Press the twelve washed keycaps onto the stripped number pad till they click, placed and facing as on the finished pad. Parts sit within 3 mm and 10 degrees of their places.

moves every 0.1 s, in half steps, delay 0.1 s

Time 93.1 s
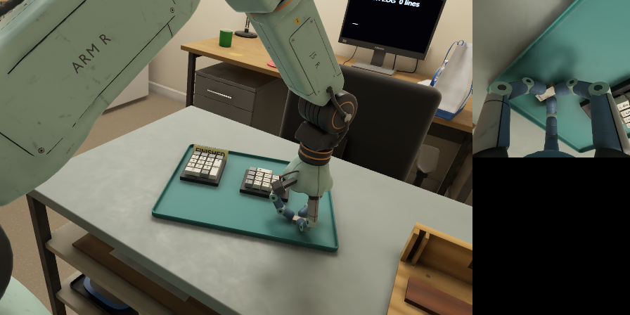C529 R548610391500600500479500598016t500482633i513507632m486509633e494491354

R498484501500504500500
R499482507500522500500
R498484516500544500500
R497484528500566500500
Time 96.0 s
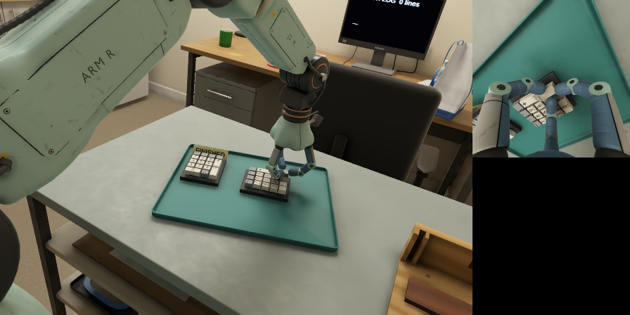C529 R544604424505600506524504403017t500482633i513507632m486508632e489500366

hold
hold
hold
hold
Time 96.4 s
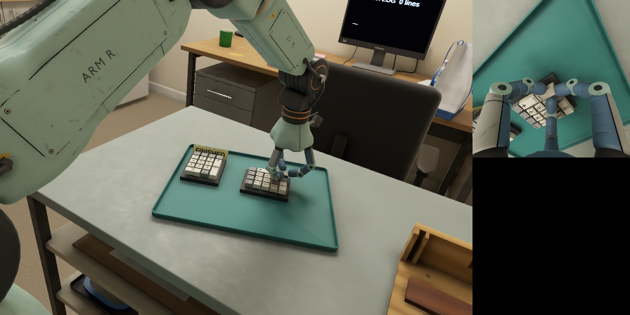C529 R545604424505600506524504403016t500483633i512507632m486509634e489500366

Rt500501500m501498499
R498500501500498500500t500500499m500500501
Rt500498500i502501500m498501500
R500500500t500495500i504502500m496502500
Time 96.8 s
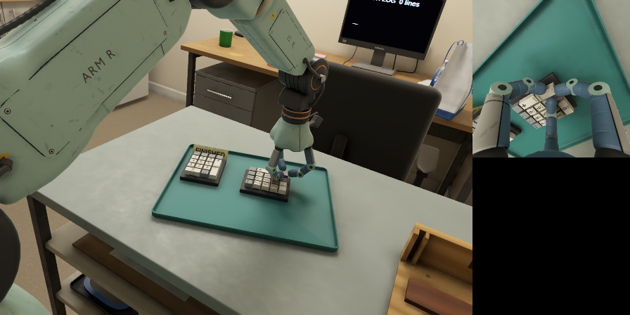C529 R544604424505600506524504403016t500483633i512507632m486509634e489500366

Rt500495500i507504500m493504499
hold
R500490500500502500500i504502501
R500478500503498503500i502501501m499500500
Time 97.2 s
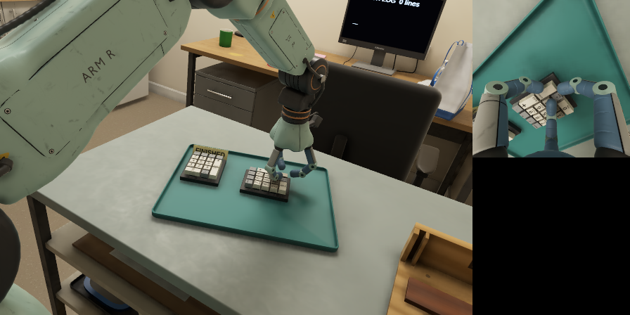C529 R544604424505600506524504403027t500478632i518510632m481512633e489500366

R501464497517472519500
R502458495532444534500m501499500
R502464495545432537500
R500478496552434534500
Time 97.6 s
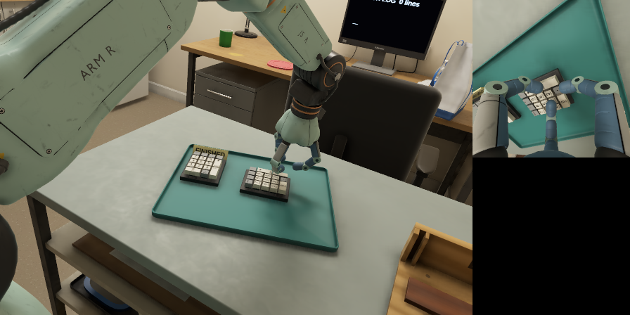C529 R544598424491598517541519411030t500477632i519511633m480512633e492497361

R501490497536460521500
R503496501515486509500
hold
hold
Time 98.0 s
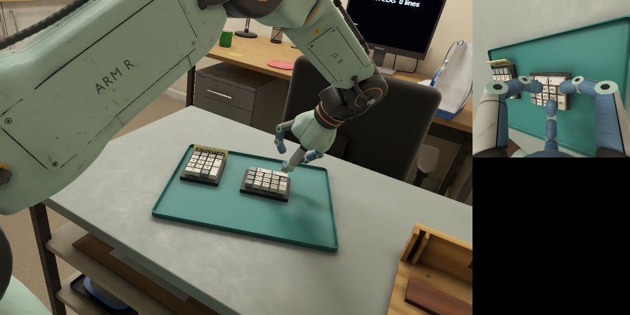C529 R544594424468588534561547436029t500477632i519511633m480511633e501500357

hold
hold
Rt500509504i497499503m504498502
Rt500525508i496500515m503498514
Rt500541504i496502520m500499521
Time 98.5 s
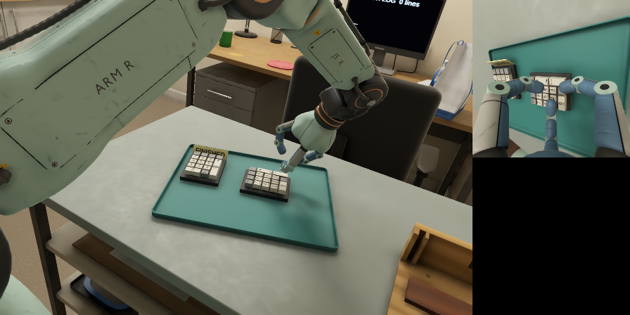C529 R543594424468588534561547436025t500482635i519511635m481511634e501500357

Rt500544496i498503518m503497518
Rt500532491i494500508
Rt500516492i494498502
Rt500507495i495498500
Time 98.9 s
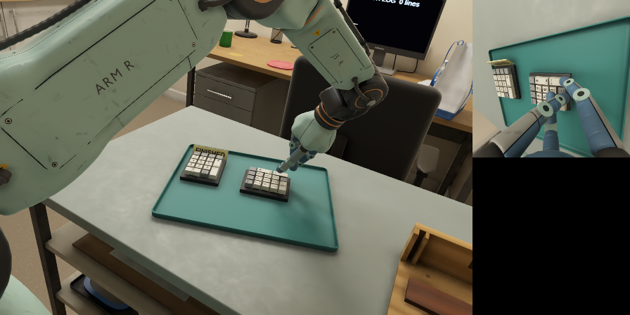C529 R543594424468588534561547436031t500528635i516514655m482509655e501500357

Rt500499501i496497497m504498496
Rt500491506i496495485m508496484
Rt500476513i500496467m503499467
Rt500472513i504498459m495504460
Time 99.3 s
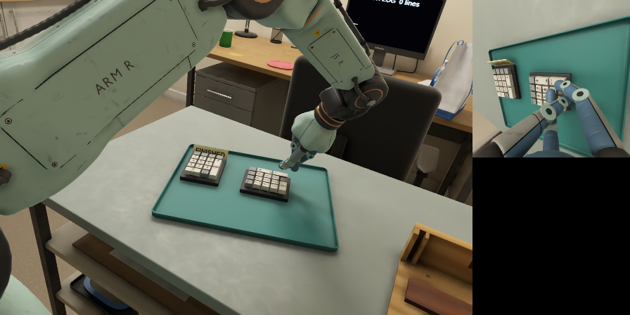C529 R543594424468588534561547436015t500526636i507508647m492504646e501500357

Rt500481508i509503470m491506469
Rt500485507i504504480
Rt500491504i503503495m497503496
Ri502501497m498501498
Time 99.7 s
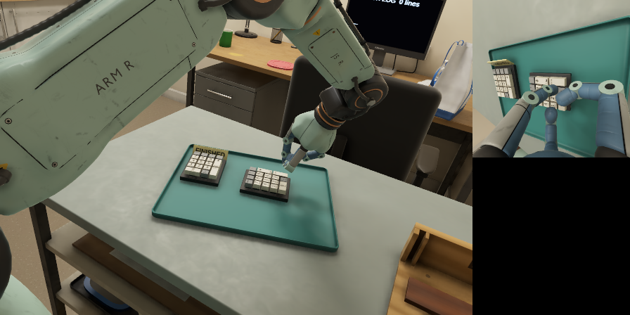C529 R543594424468588534561547436010t500505645i515509610m485509610e501500357

R498504501t500496501i501501498
R498518501
R496532502
R498530501
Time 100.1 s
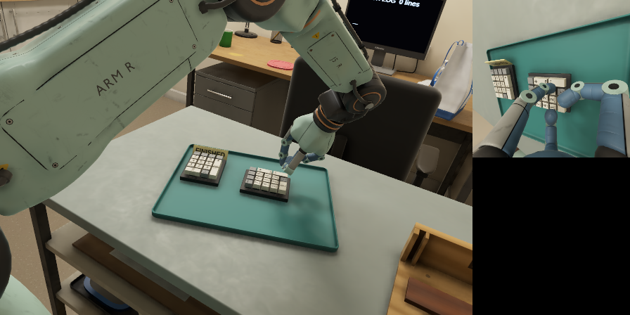C529 R543597424468588534561547436010t500500647i516510608m483509609e501501357

R500522500
R499524498
R499530498
R500524500
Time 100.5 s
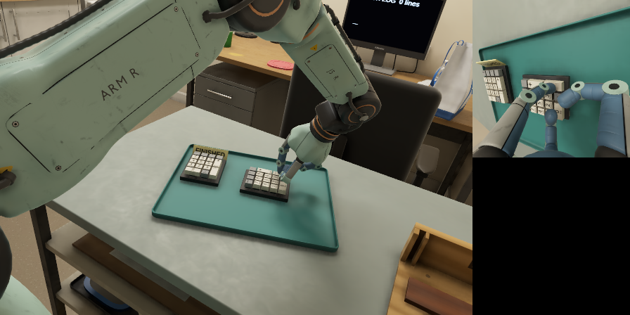C529 R543601424468588535561547436010t500500646i516510608m483509609e502503358

hold
R498522501
hold
R498518501
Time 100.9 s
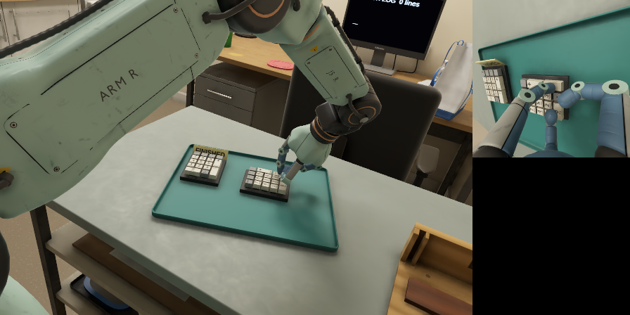C529 R543602424468588535561548436010t500499646i516510608m483509609e503504358

R498502501t500502501
R497486499
R486484484
R477490468
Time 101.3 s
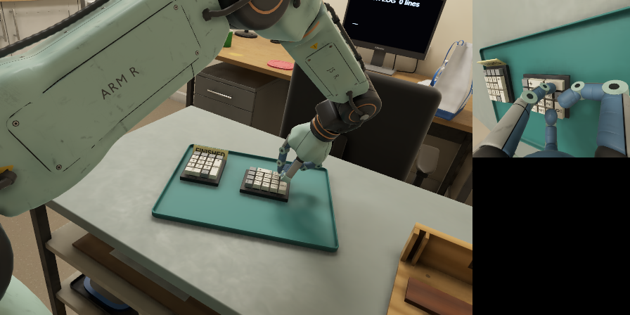C529 R543600424468588535560547436010t500501647i516510608m483509609e502503358

R483500477t500499499
R495506493
R501520502
R500530500
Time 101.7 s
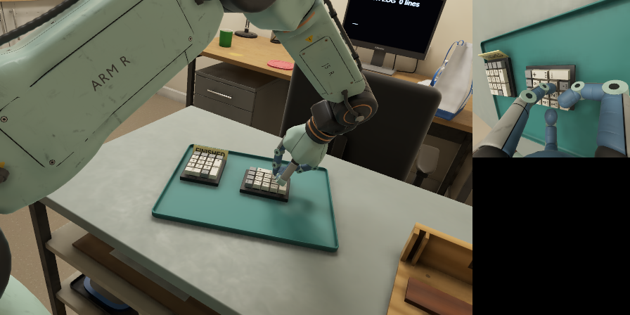C529 R540601420468588535561547436010t500500646i516510608m483509609e500498356

R499524498
hold
hold
hold
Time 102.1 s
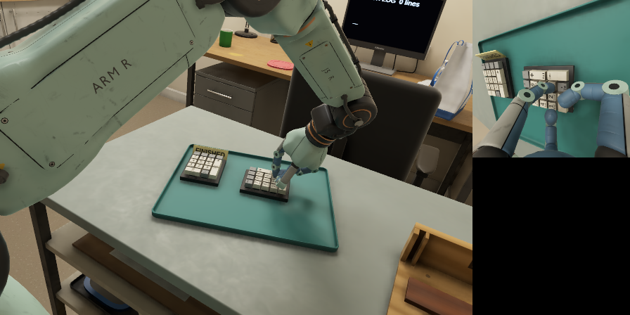C529 R540602420468588535561548436011t500498646i516510608m483509609e501499356

R498502501t500502501
R497486499
R495482483t500502500
R494488466
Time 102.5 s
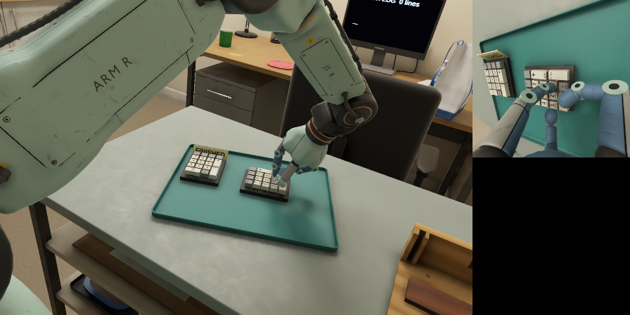C529 R540600419468588535560547436010t500500647i516510608m483509609e500499356

R496500476
R499508494498500501500t500499500
R500522500t500499500
R500530500
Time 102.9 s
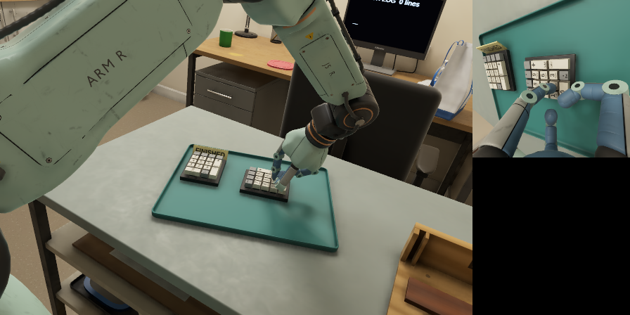C529 R539601415468588534560547436010t500500647i516510608m483509609e499496354

R499524498
hold
Rt500502500
hold
R498518501t500503499
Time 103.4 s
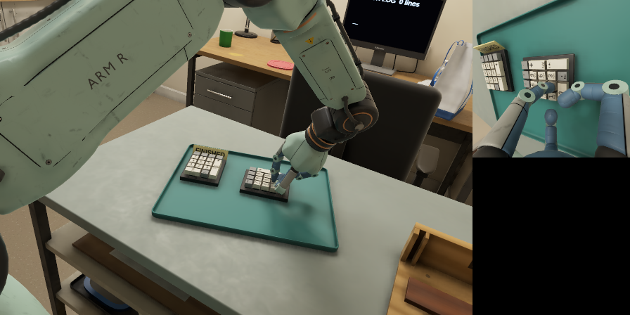C529 R539602415468588535560548436011t500498647i516510608m483509609e500497355

R498502501
R502486499t500504499
R517484488
R530490478t500500501
R521500484t500499500
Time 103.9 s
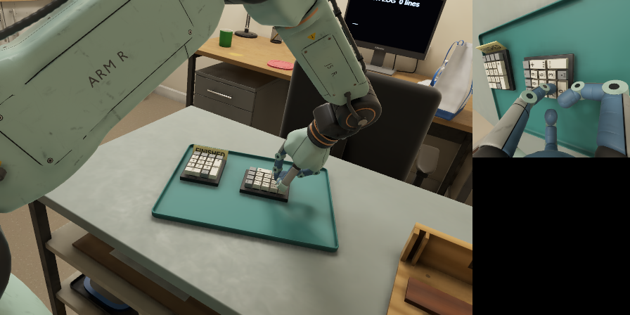C529 R540600414468588534560547436011t500502646i516510608m483509609e500496354

R508508494t500498500
R500520500t500499500
R498530501
R500524500
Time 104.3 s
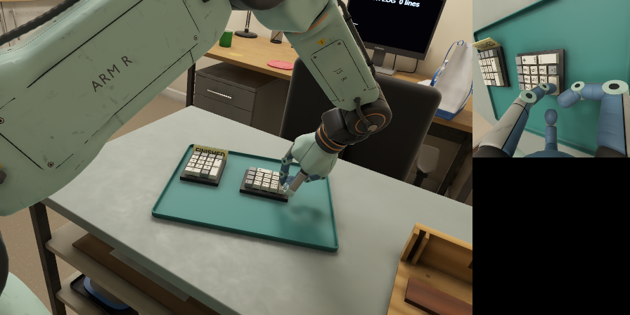C529 R543601412467588534560547436010t500500646i516510608m483509609e503497353

hold
hold
hold
Rt500502500
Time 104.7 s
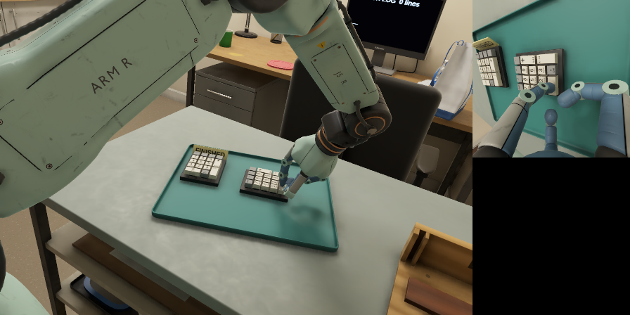C529 R543602412468588535560548436010t500499647i516510608m483509609e503498353

hold
R499512503
R499492503
R487484499
R467486490
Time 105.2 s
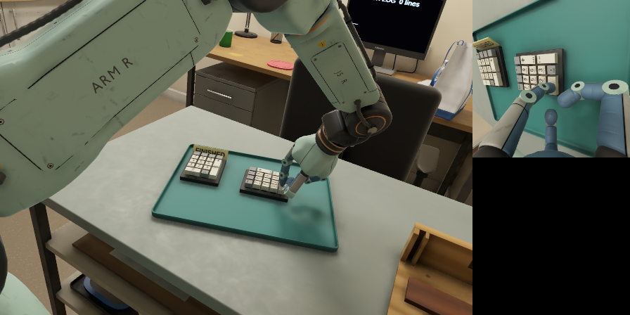C529 R543601412467588534560547436010t500500647i516510608m483509609e503497353

R465494489
R482502495t500499500
R497514499
R503528501
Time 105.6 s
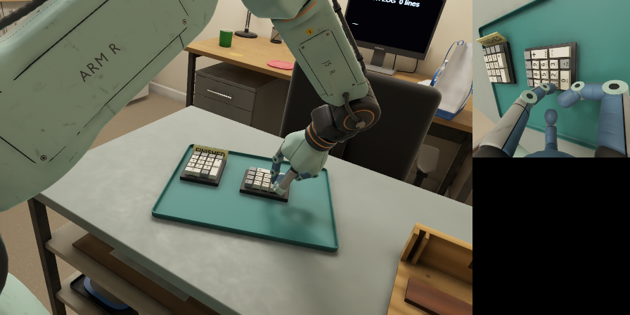C529 R538600410468588534560547436010t500501647i516510608m483509609e499493352

R500528500
R500522500
hold
Rt500502500
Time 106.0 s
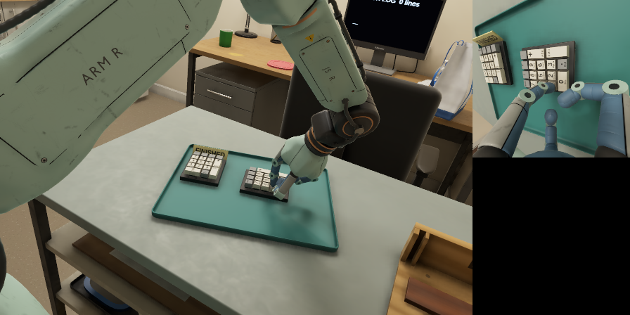C529 R538602410468588535560547436011t500498647i516510608m483509609e500494353

hold
R498510501t500503500
R498492501
R488484503t500503499
R472486506t500501499
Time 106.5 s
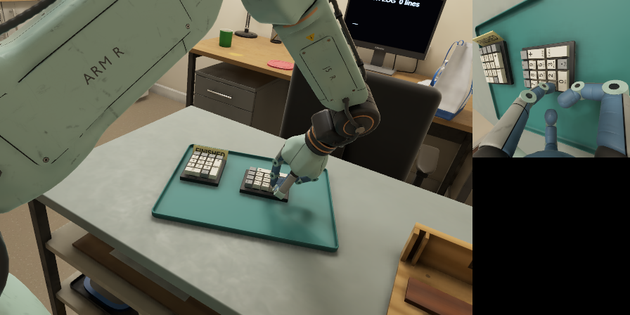C529 R538601410467588534560547436010t500500647i516510608m483509609e499494352

R469496505t500499500
R484504503
R498512501
R502526499
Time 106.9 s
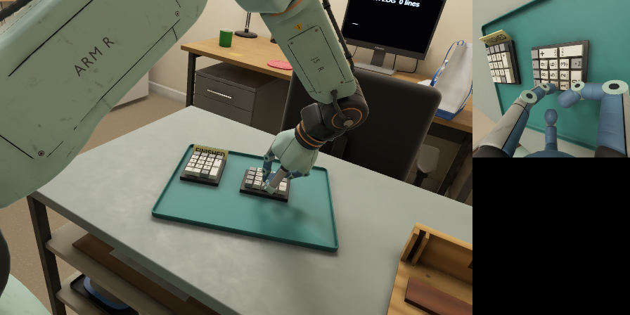C529 R533600411468588534560547436010t500501647i516510608m483509609e496491353

R502528499
R500522500
hold
hold
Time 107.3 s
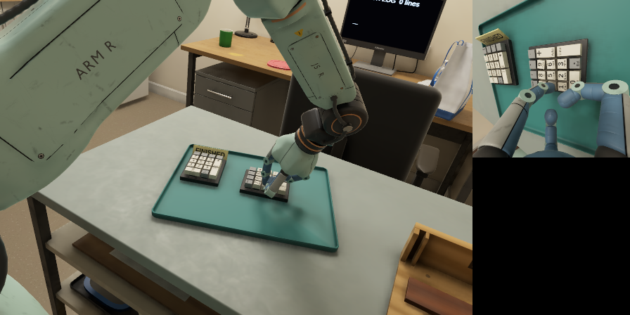C529 R533602411468588535560548436010t500499647i516510608m483509609e497492353

R498502501t500502500
R496486502
R480484504
R467488506
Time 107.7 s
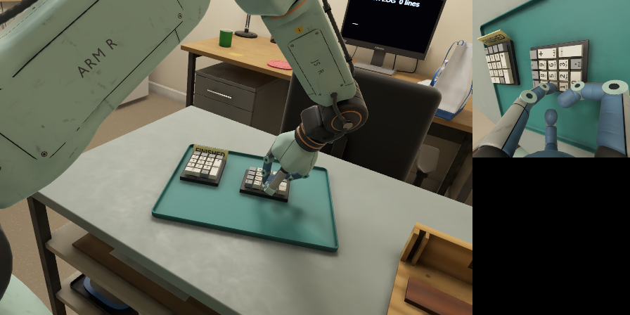C529 R533600412467588534560547436010t500501647i516510608m483509609e496492353

R476498504t500499500
R492508501
R502522499
R502530499
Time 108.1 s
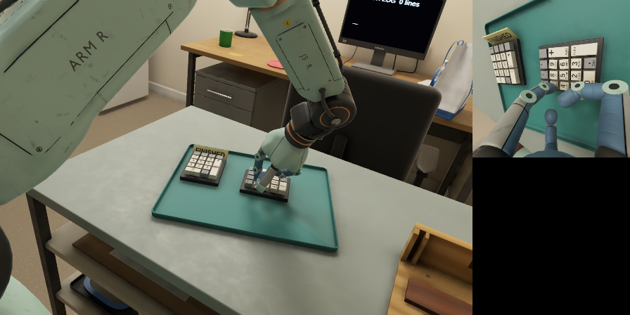C529 R528601412468588534560547436010t500500647i516510608m483509609e493490354

R500524500
hold
Rt500502500
hold
R499518503t500503500
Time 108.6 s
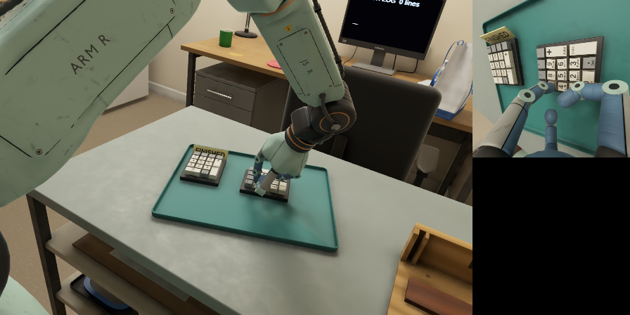C529 R529602412467588535560548436011t500498647i516510608m483509609e494491354

R499502503
R500486504
R503484521
R506490533t500499500
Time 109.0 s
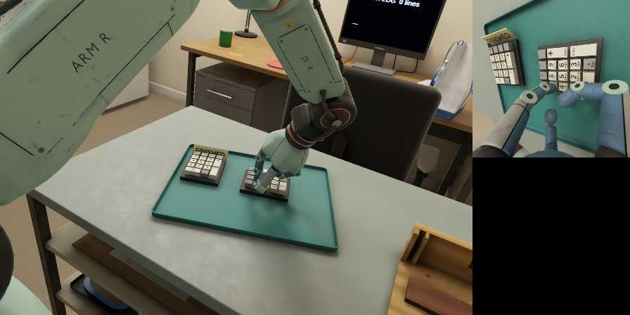C529 R529600413468588534560547436010t500501647i516510608m483509609e494490354

R504502524t500499500
R501508508
R500520500
R499530498
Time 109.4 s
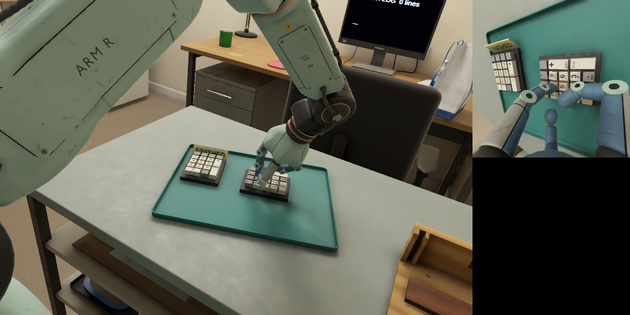C529 R529601417468588534560547436010t500500647i516510608m483509609e494492356

R499522498
R500522500
hold
hold
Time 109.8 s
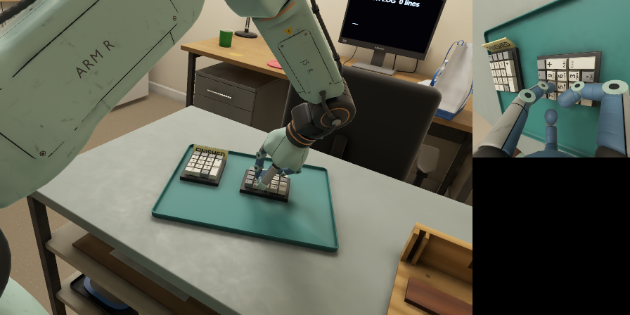C529 R530602417468588535560548436011t500498647i516510608m483509609e495493356

R498502501
R501486502t500503499
R517482499t500503499
R533490494t500501500
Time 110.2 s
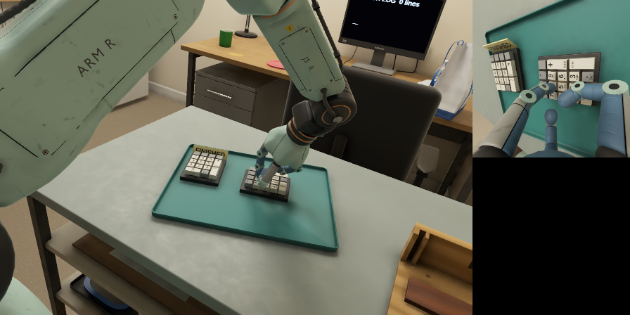C529 R530600417467588534560547436010t500500647i516510608m483509609e494492356

R526502495t500499500
R508508499
R498518501
R498528501
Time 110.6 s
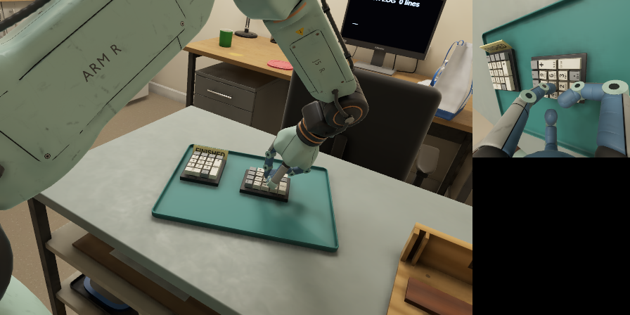C529 R534601416468588534560547436010t500500646i516510608m483509609e497494355

R500524500
Rt500500501
hold
Rt500502501
R498518501
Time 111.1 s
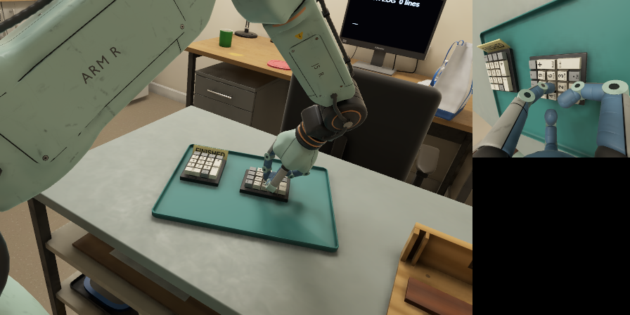C529 R534602416468588535560548436010t500499646i516510608m483509609e498495355

R498502501
R498486505t500502500
R501484522
R504490533t500500499
